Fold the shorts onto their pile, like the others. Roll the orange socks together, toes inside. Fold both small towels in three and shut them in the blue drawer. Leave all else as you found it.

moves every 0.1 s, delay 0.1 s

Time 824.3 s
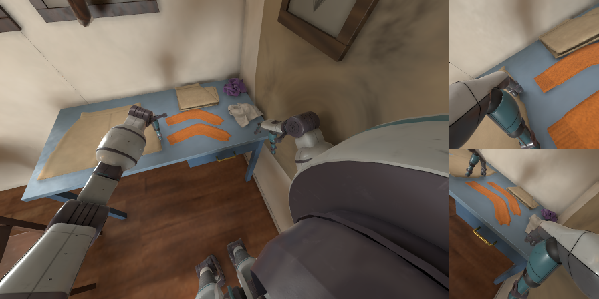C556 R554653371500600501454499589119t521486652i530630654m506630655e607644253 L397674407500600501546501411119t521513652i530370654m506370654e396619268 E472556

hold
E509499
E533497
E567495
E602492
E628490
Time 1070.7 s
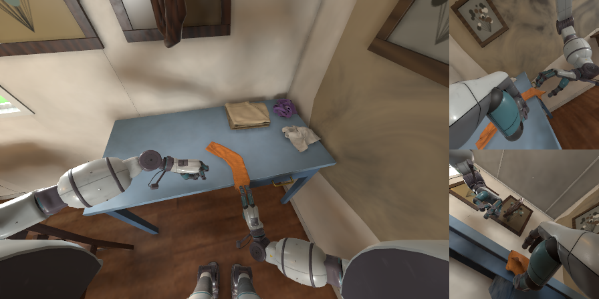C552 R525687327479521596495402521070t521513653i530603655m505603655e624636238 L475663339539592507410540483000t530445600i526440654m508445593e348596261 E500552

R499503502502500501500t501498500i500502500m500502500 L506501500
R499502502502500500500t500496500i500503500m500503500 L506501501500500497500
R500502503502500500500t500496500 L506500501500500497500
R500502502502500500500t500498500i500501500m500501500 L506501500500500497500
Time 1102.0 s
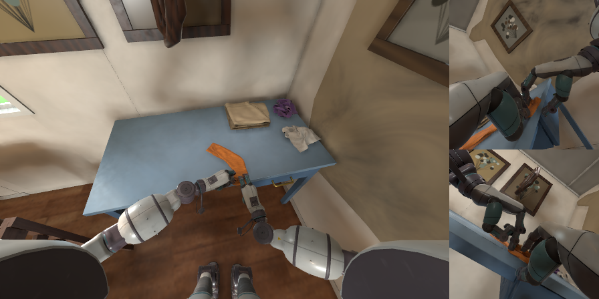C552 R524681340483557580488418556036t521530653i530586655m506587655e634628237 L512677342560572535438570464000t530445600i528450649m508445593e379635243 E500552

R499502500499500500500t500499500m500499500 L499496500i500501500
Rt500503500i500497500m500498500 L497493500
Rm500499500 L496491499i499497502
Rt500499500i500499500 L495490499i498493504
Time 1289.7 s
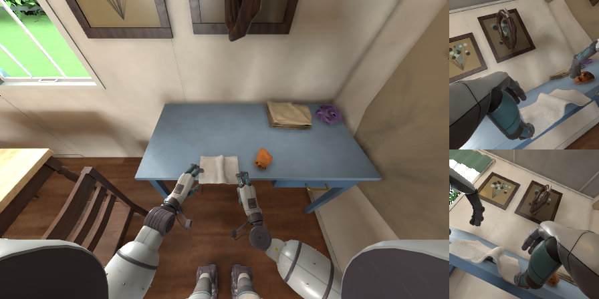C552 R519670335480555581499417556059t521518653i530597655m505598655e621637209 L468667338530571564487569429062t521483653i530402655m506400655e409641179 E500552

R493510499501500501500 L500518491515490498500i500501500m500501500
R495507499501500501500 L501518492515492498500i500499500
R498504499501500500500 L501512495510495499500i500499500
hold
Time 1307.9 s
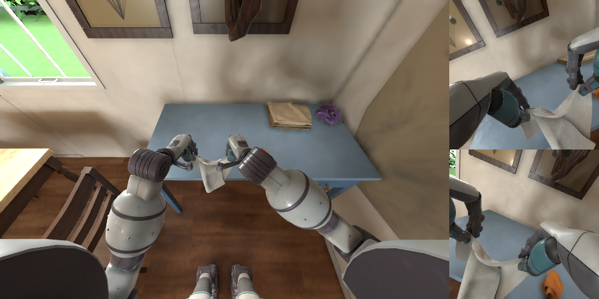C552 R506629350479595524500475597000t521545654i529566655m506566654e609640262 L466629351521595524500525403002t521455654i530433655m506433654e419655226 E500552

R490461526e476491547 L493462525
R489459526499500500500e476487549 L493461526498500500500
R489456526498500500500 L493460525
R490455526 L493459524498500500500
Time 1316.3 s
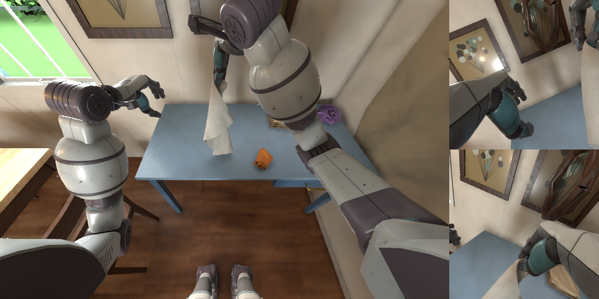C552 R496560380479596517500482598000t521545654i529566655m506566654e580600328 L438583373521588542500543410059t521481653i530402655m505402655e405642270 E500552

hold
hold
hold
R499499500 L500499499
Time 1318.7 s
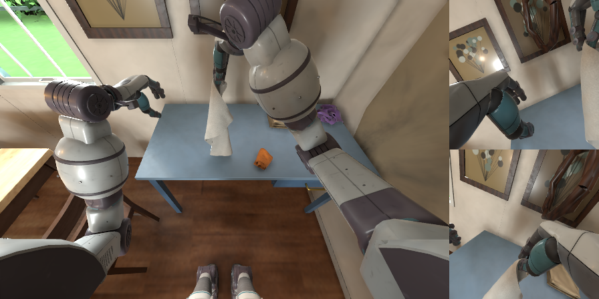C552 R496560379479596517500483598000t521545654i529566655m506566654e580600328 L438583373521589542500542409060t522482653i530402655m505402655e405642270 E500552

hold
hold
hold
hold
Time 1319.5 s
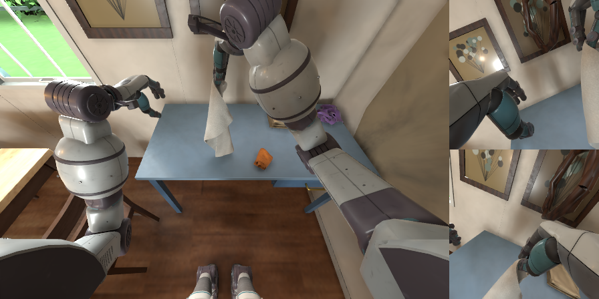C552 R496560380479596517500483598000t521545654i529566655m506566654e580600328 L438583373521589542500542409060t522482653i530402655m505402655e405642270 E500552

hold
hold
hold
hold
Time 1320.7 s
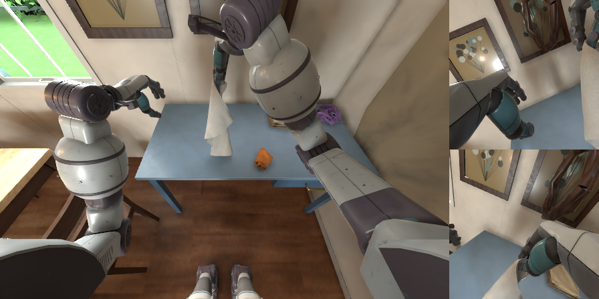C552 R496560379479596517500483598000t521545654i529566655m506566654e580600328 L438583373521589542500542409060t522482653i530402655m505402655e405642270 E500552

hold
hold
hold
hold
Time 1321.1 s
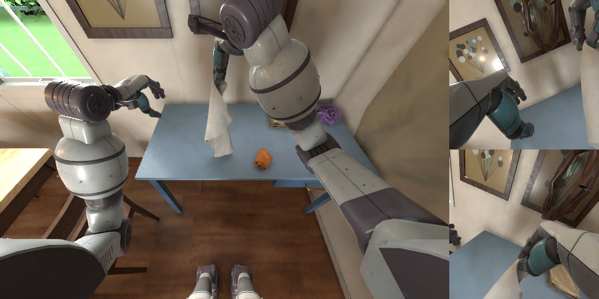C552 R496560379479596517500483598000t521545654i529566655m506566654e580600328 L438583373521589542500542409060t522482653i530402655m505402655e405642270 E500552

hold
hold
hold
hold
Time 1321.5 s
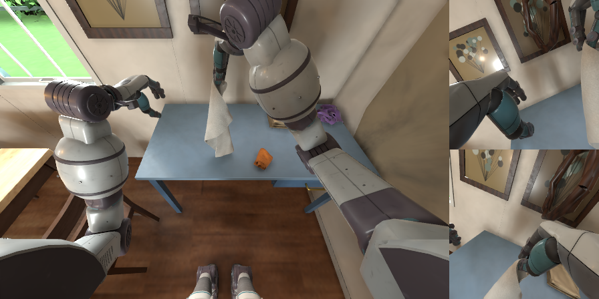C552 R496560379479596517500483598000t521545654i529566655m506566654e580600328 L438583373521589542500542409060t522482653i530402655m505402655e405642270 E500552

hold
hold
hold
hold
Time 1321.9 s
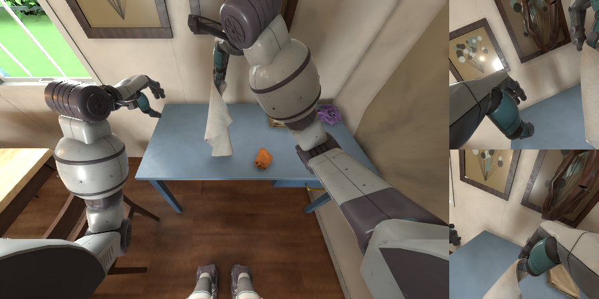C552 R496560380479596517500483598000t521545654i529566655m506566654e580600328 L438583373521589542500542409060t522482653i530402655m505402655e405642270 E500552

hold
hold
hold
hold
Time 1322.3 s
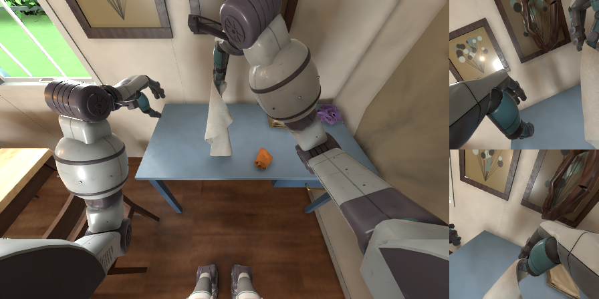C552 R496560379479596517500483598000t521545654i529566655m506566654e580600328 L438583373521589542500542409060t522482653i530402655m505402655e405642270 E500552

hold
hold
hold
hold
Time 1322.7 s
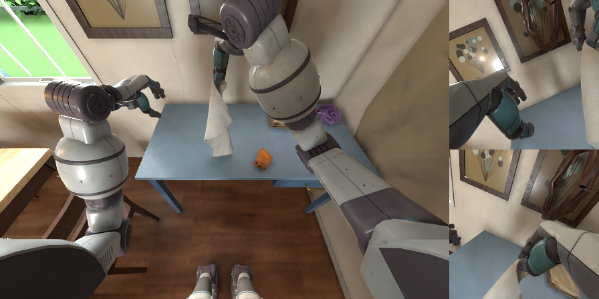C552 R496560379479596517500483598000t521545654i529566655m506566654e580600328 L438583373521589542500542409060t522482653i530402655m505402655e405642270 E500552

hold
hold
hold
hold
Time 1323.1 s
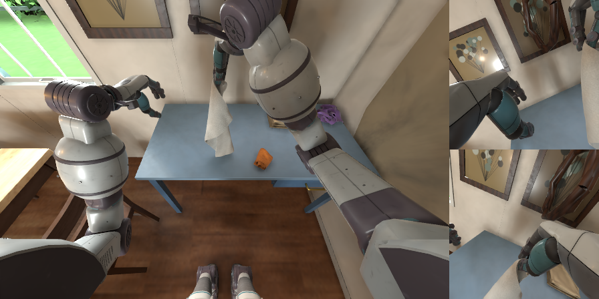C552 R496560379479596517500483598000t521545654i529566655m506566654e580600328 L438583373521589542500542409060t522482653i530402655m505402655e405642270 E500552

hold
hold
hold
hold
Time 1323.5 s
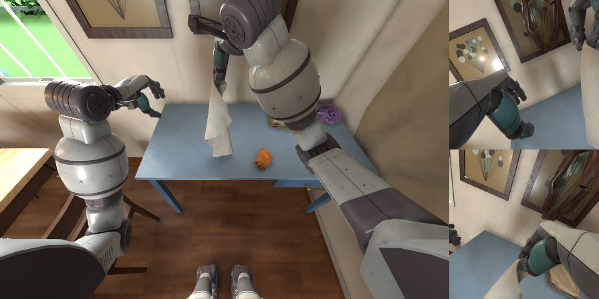C552 R496560380479596517500483598000t521545654i529566655m506566654e580600328 L438583373521589542500542409060t522482653i530402655m505402655e405642270 E500552

hold
hold
hold
hold
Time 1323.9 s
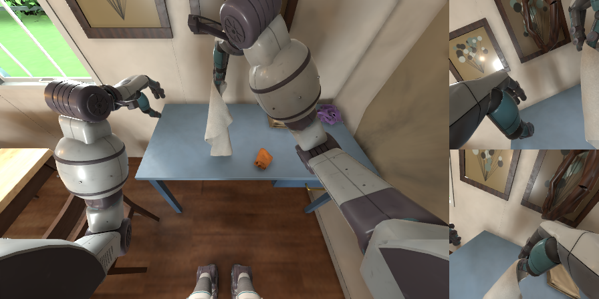C552 R496560379479596517500483598000t521545654i529566655m506566654e580600328 L438583373521589542500542409060t522482653i530402655m505402655e405642270 E500552

hold
R500500501500503500500 L500503500501499498500
R501499501500507500500e500493505 L500507500503497495500t500501500
R500499502500509499500e512480509 L499510500504496493500
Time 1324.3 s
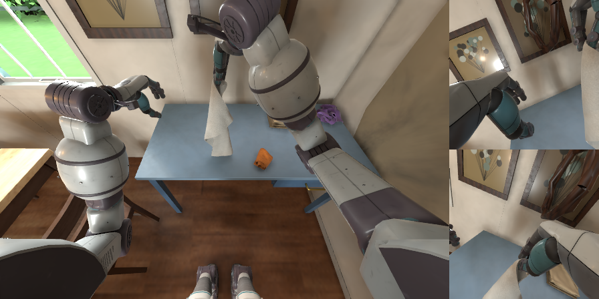C552 R496560380479596517501483598000t521545654i529566655m506566654e580600328 L438583373521588542501543410060t522482653i530402655m505402655e406643270 E500552

R501499502500510499500e524465513 L499510499504496493500
R501498503499511499500e531453514 L500510499504495492500
R502500503499512500500e531447513 L502513499504495491500t500501500m500499500
R502498503499513500500e529440513 L502513499505494490500
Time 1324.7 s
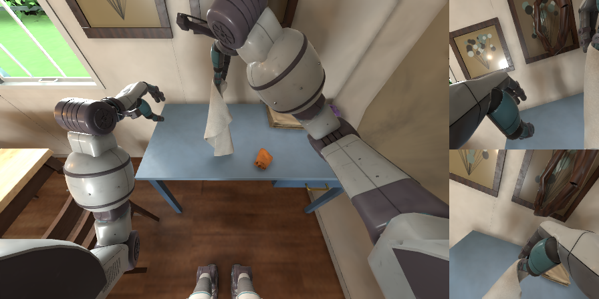C552 R496560380483597520515483597000t521545654i529566655m506566654e587588332 L438586373527584548510547412061t521482653i530402655m505402655e413648261 E500552

R501498503499514500500e525436512 L502513498506494490500i500499500e520513467
R501498504499515500500e519432511 L503514498506493490500e510510463
R500498504499515500500e513431509 L504513497506493490500t500501500e504508462
R501498504499516500500e507430507 L506513497506493489500e508507462
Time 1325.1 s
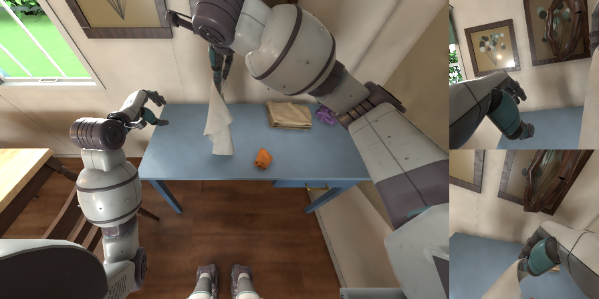C552 R497560382488597522536483592000t520545654i529566655m506566654e597563337 L439592373535574557526551418062t521483653i530401655m505401655e421654249 E500552

R501498504499516499500e500432505 L508513496507493488500i500499500m500499500e512507462
R502497505499517499500e495433503 L509513496507493487500e516506462
R502498505499517500500e489438502 L511513495507493487500t500501500e520506463
R501498504499518500500e485442500 L512512494507493487500e525505465
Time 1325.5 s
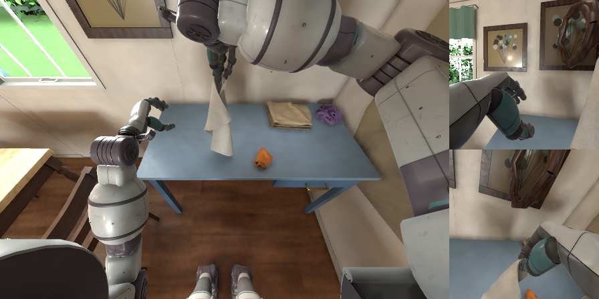C552 R497560384493597524553484583000t520546654i529566655m506566654e598536340 L442596372540564566540552425063t521484653i530400655m505400655e425656234 E500552

R501498504499518499500e481446499 L513511493507492488500i500499500m500499500e529504466
R501497505499518499500e478450498 L515511493507492487500e535503467
R501497505499517499500e478457497 L515510493506493488500e534501470
R501499503499511499500e485474498 L511507495504496492500e511500480
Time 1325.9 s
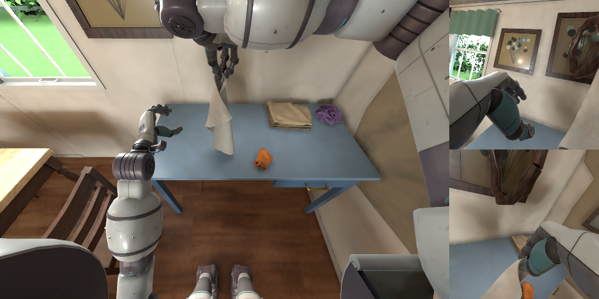C552 R498559386499597524572484567000t519546654i529566655m506567654e591514339 L448599370542550576557550435065t521485653i530399655m505399655e436658221 E500552

L504502499502498497500e482498492
Le464497498
L499500501e461495501
Le461494502
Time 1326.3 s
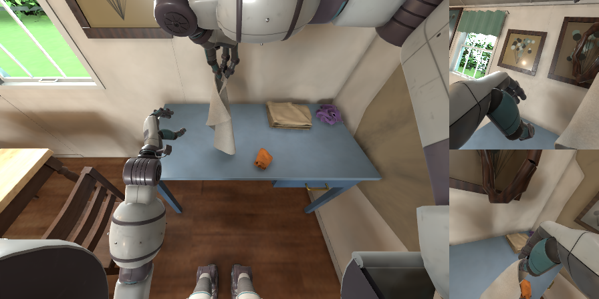C552 R498559387502597523578484560000t519546654i529565655m506567654e587507339 L450601368542544579563548439065t521485653i530399655m505399655e434657215 E500552

Le461493502
Le461491503
Le462490504
Le462489505
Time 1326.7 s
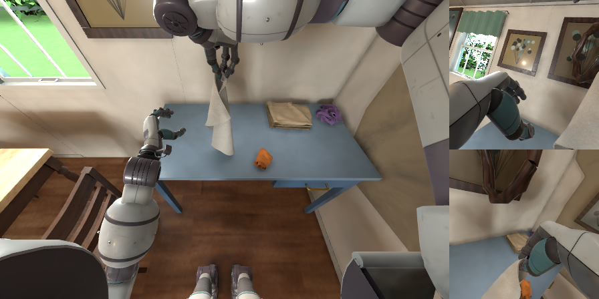C552 R498559387502597523578484560000t519546654i529565655m506567654e587507339 L450601368543544579563548439065t521485653i530399655m505399655e419654216 E500552

Le462488505
R500500501500504500500e495492499 L503501498502498497500t500501500e485495499
R500498503500511500500e486478497 L511503495504496493500
R501499504499516500500e478471497 L518508491506494489500i500499500e560515476
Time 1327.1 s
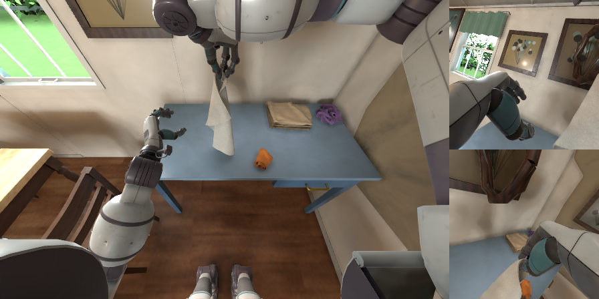C552 R499559387503597523580484557000t519546654i529565655m506567654e587506338 L451601368542542580565547441065t521485653i530399655m505399655e407651217 E500552

R501498504499517500500e475471496 L522507490507493488500e569514474
R502498505500517499500e475473496 L523506490507492487500t500501500m500499500e565509475
R501497505500517499500e474476495 L523505491506492487500e562505477
R500499505499514499500e479483497 L518506493505495490500e542501483
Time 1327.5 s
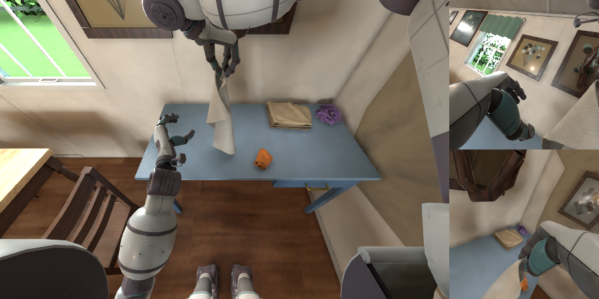C552 R499558389509597521591484537000t518546654i529565655m506567654e578495337 L459603365540527588578540452067t521486653i530398655m505399654e430656208 E500552

Re489491498 Le507500494
R500500501 L502500499501499499500e477499505
Le465498510
Le463497511
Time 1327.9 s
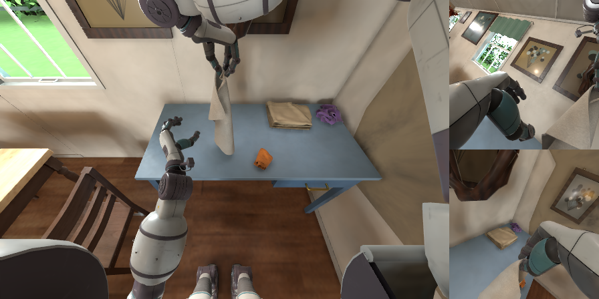C552 R499558390511597519594484528000t518546654i529565655m506567654e572491336 L463604363538522590582537456067t521486653i530398655m505398654e437656204 E500552

Le462496511
L500501500e462495512
Le463494514
Le463492515
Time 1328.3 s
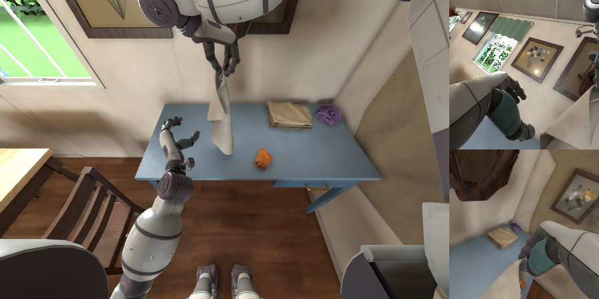C552 R499558390511597519594484529000t518546654i529565655m506567654e572491336 L463604363538522590582537456067t521486653i530398655m505398654e423654209 E500552

R500500501500504500500e495496499 L506501497501499497500e487497506
R500499503500510500500e486490497 L514501494504496493500e524505493
R501500504500514500500e480487497 L522504490505495490500t500501500i499499500e545509486
R502498504500515500500e479487497 L525502490506494490500e539507490
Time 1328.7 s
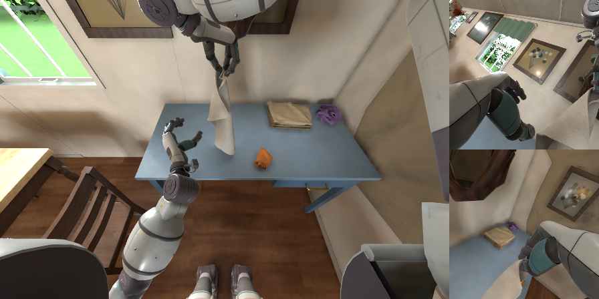C552 R499559390513598518596484521000t518546654i529565655m506567654e570489336 L466604362536517592586533460067t521486653i530398655m505398654e419654211 E500552

R502498504499514499500e480488496 L525501490505494490500e525504497
R501498504499513499500e480489496 L523501491505494490500e517503503
R500500504499513499500e481491497 L521502491505495491500m500499500e510503506
R500501504500512500500e483494498 L520502492504496492500e505503509
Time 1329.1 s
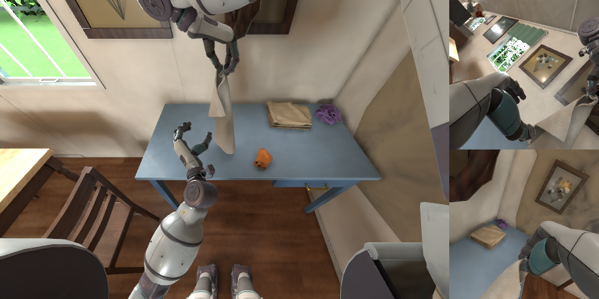C552 R500558392516598515599483502000t518546654i529565655m506567655e562484335 L475604358530505595593523470068t521487653i529398655m505398654e431656209 E500552

R500499504500510500500e485494497 L519499493504496493500e501502513
R501497503500509500500e487493496 L518498493504497493500e498502517
R501500502500506500500 L513500494502498495500e497501513
R500501501500503500500 Le498501507
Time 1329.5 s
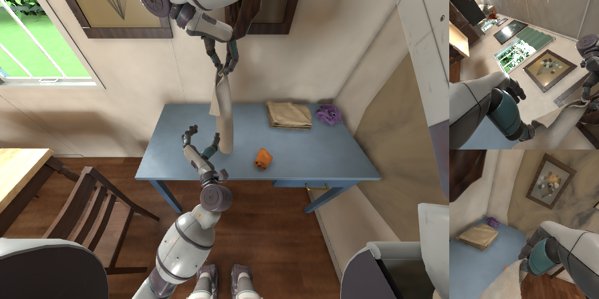C552 R500558393518598512598483488000t517546654i529565655m506568655e555481333 L482604355525497597596515476069t521487653i529398655m505397654e432657214 E500552

hold
L500501500500500500500
hold
hold
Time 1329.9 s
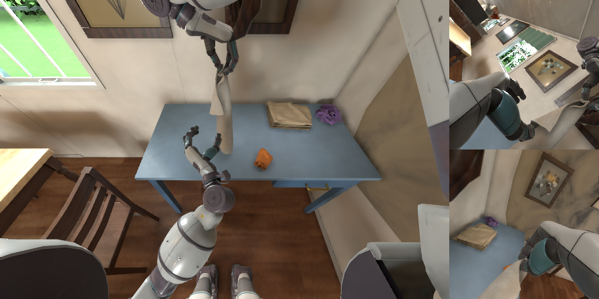C552 R500558393519598512598483487000t517546654i529565655m506568655e555481333 L483604354524497597596514477069t521487653i529398655m505397654e432657215 E500552

hold
hold
R501501500
R501502500
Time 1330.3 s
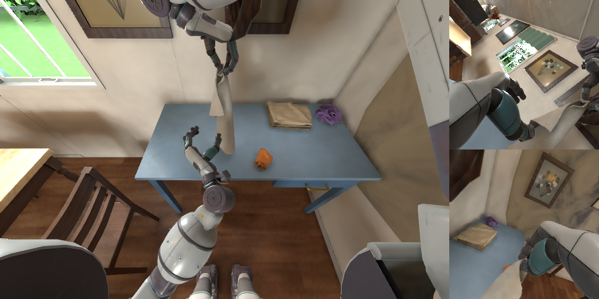C552 R500558393519598512598483487000t517546654i529565655m506568655e555481333 L483604354524497597596514477069t521487653i529398655m505397654e432657215 E500552

hold
hold
hold
hold
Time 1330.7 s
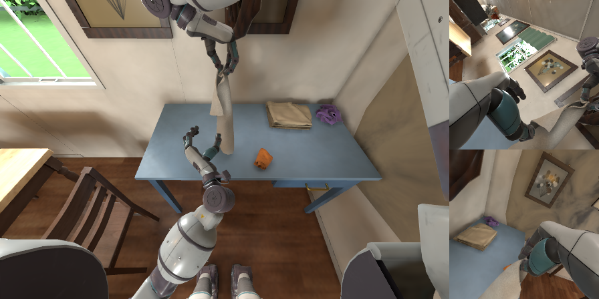C552 R501558393519598512598483487000t517546654i529565655m506568655e555482333 L483604354524497597596514476069t521487653i529398655m505397654e432657215 E500552

hold
hold
hold
hold
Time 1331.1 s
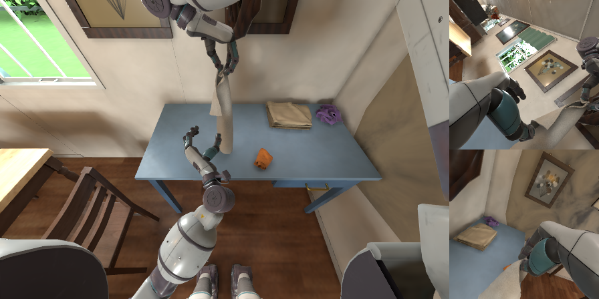C552 R501558393519598512598483487000t517546654i529565655m506568655e555482333 L483604354524497597596514476069t521487653i529398655m505397654e432657215 E500552

hold
hold
hold
hold
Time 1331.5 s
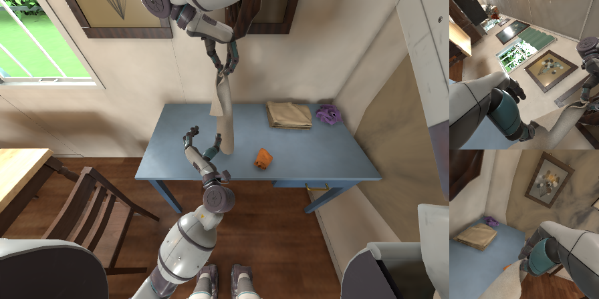C552 R501558393519598512598483487000t517546654i529565655m506568655e555482333 L483604354524497597596514476069t521487653i529398655m505397654e432657215 E500552

hold
hold
hold
hold
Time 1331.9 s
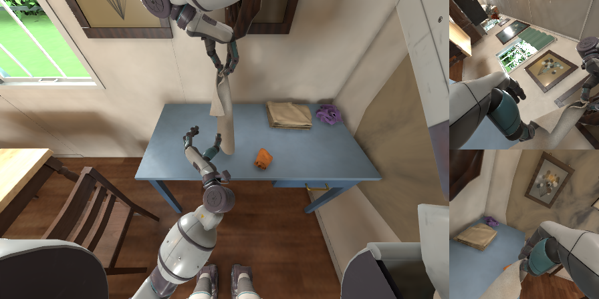C552 R501558393519598512598483487000t517546654i529565655m506568655e555482333 L483604354524497597596514476069t521487653i529398655m505397654e432657215 E500552

hold
hold
hold
hold
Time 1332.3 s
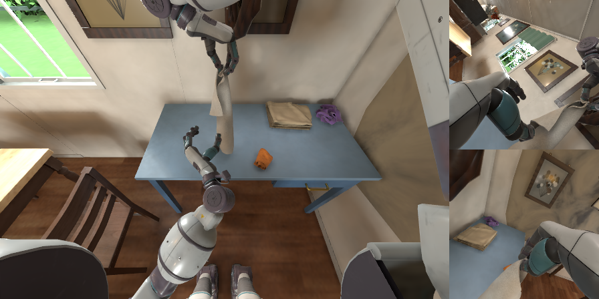C552 R501558393519598512598483487000t517546654i529565655m506568655e555482333 L483604354524497597596514476069t521487653i529398655m505397654e432657215 E500552

hold
hold
hold
hold
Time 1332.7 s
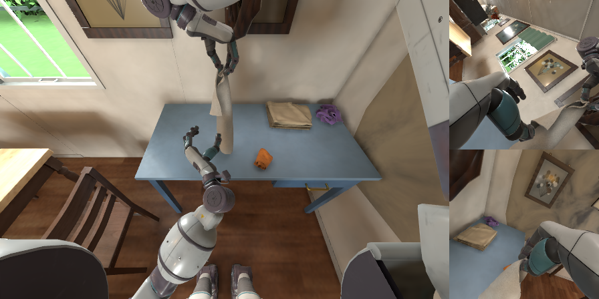C552 R501558393519598512598483487000t517546654i529565655m506568655e555482333 L483604354524497597596514476069t521487653i529398655m505397654e432657215 E500552

hold
hold
hold
hold
